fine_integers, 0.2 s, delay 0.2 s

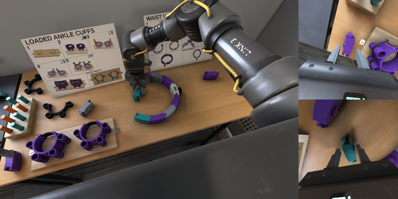R 559 -84 49, 0 0 -100, -68 -73 0, 48. L 364 501 79, 0 0 -100, 16 -99 0, 47. Head -16 58. Camera 116 -18 664, 51 -14 -85, -27 -96 0
55908,-8363,4911,29181,-11532,-20,4821,36426,50072,7920,31303,2540,-22,4738,-2732,10133

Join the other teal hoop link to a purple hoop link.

55898,-8382,4947,29180,-11538,-23,821,36419,50062,7924,31306,2536,-24,4738,-2741,10121
